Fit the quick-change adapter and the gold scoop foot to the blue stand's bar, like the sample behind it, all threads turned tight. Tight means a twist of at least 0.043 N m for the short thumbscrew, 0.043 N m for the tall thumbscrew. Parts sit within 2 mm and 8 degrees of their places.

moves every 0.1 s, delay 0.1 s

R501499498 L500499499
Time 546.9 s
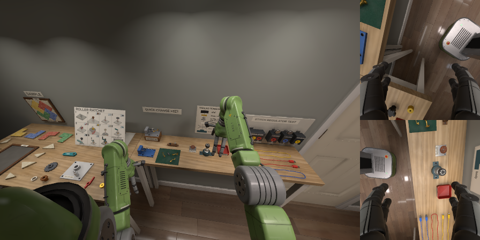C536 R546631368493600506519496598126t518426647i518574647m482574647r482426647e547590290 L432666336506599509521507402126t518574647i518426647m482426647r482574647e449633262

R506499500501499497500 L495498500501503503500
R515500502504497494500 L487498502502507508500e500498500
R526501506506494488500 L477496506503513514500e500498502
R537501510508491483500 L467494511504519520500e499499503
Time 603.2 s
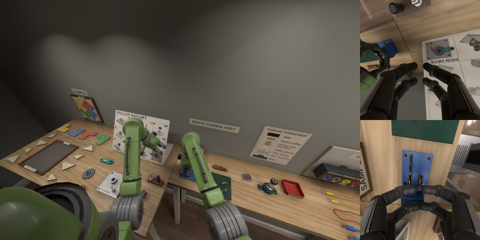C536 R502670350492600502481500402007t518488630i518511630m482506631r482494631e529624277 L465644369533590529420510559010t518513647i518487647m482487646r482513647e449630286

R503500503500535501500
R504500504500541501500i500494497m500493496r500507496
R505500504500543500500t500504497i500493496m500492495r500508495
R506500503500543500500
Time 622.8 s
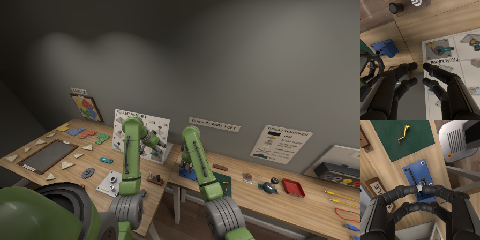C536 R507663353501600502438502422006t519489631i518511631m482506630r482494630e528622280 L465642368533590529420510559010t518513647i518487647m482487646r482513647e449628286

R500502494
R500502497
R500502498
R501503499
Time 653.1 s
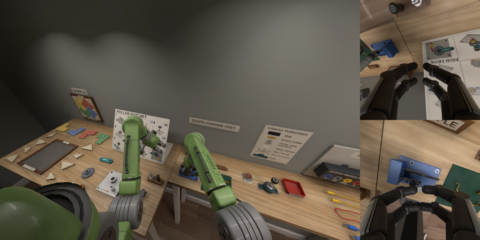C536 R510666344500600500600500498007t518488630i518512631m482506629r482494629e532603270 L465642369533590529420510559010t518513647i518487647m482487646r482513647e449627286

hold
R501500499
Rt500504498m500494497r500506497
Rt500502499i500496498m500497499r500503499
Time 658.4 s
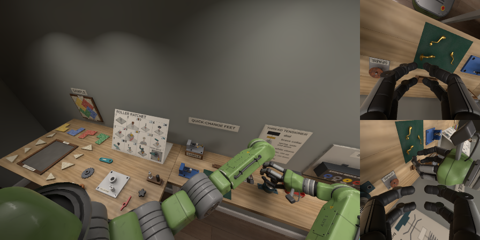C536 R596645333443548567451415520016t518484630i518516631m482515631r482484631e572632245 L567663341484598515401484503010t518513647i518487647m482487646r482513647e511607291

hold
Re506520506
Re507520506
Re507520506
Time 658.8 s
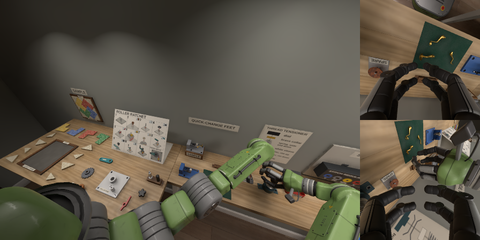C536 R595645333443548567451415520016t518484630i518516631m482515631r482484631e572632245 L566663341484598515401484503010t518513647i518487647m482487646r482513647e510607291

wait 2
L497505499500500499500
L496510499500500498500
L495515500500500498500
L495516500500501498500
L496516500
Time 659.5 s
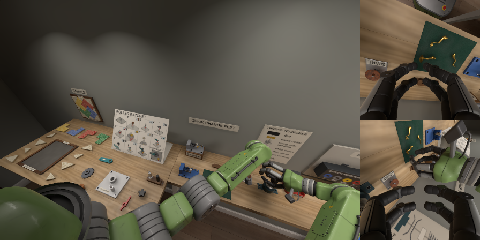C536 R595645333443548567451415520016t518484630i518516631m482515631r482484631e572632245 L566667341486598514401486503010t518513647i518487647m482487646r482513647e509610291

L497513500
L498510500500500499500
L499508499
L498505499
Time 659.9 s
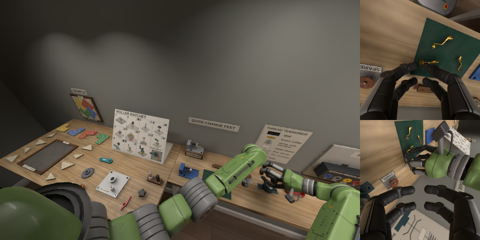C536 R595645333443548567451415520016t518484630i518516631m482515631r482484631e572632245 L565673341487598514401487504010t518513647i518487647m482487646r482513647e507613291

hold
hold
hold
Lt500496501i500505500m500504501r500494500
hold
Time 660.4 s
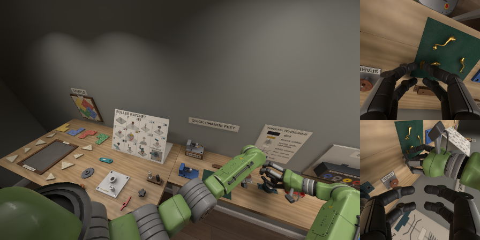C536 R595645333443548567451415520016t518484630i518516631m482515631r482484631e572632245 L565675341488598514401487504010t518513646i518487647m482487646r482513647e507614291

Lt500495500i500505500m500505500r500494500
Lt500494500i500505500m500506500r500494500
L499495500t500497499i500503499m500504499r500497499
L499489499t500495497i500508496m500508496r500492496
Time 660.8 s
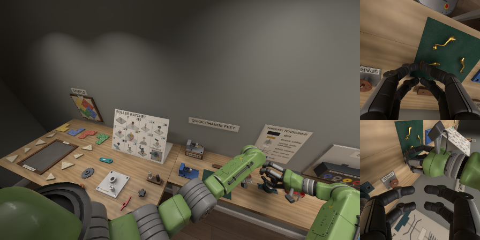C536 R595645333443548567451415520016t518484630i518516631m482515631r482484631e572632245 L565675341488598514401487504000t518507647i518492647m482492647r482507647e507614291

L498482500500499499500t500495496i500509495m500508495r500492495
L496478500498498498500t500493497i500509496m500509496r500491496
L491477503495495494500i500508497
L485481507491490490500
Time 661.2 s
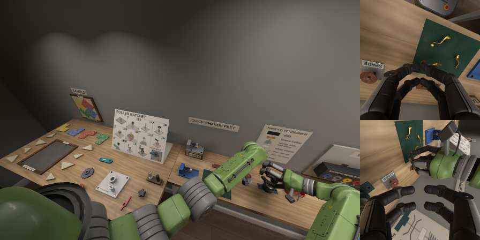C536 R595645333443548567451415520016t518484630i518516631m482515631r482484631e572632245 L565669342489598513401489502000t518506646i518494646m482494646r482506646e506611291

L479486511488486485500t500494498
R498499500 L475490513485483482500
L473493513484481480500
L474494512483480479500
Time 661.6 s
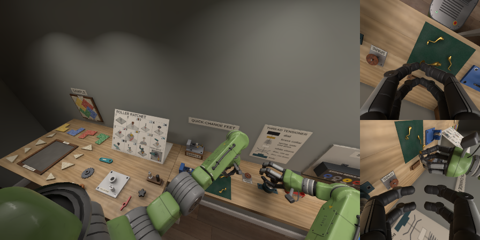C536 R595645333443548567452415520016t518484630i518516631m482515631r482484631e572632245 L558663345507600497401507485000t518506647i518493646m482494646r482506646e496611295

R495499499 L474495511483481479500
R487500499 L475495510483481479500
R476500500 L475495510483481480500
R464500500 L475495509483481480500
